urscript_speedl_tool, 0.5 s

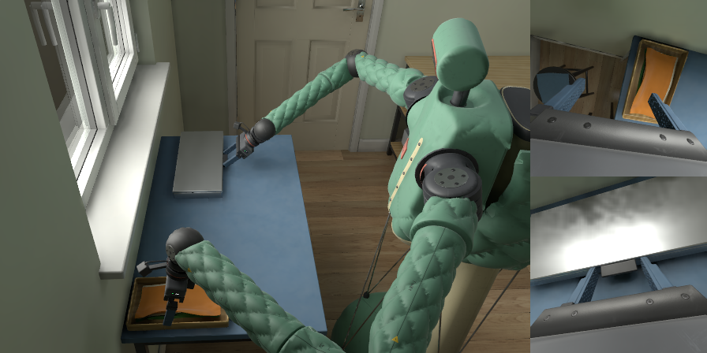R -132 1178 1590, -75 66 -5, -6 0 100, 74. L -217 1005 739, -26 96 -1, -5 0 100, 110. Base. Camera 1217, 1 63 78, 100 -2 0

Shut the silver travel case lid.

speedl(in_tool([-0.003, -0.001, -0.036, 0.00, 0.00, 0.00]), a=5) # right
rq_move(72) # right
speedl(in_tool([0.000, 0.000, 0.000, 0.00, 0.00, 0.00]), a=5) # left
rq_move(0) # left
set_base([0.000, 0.000, 0.000])
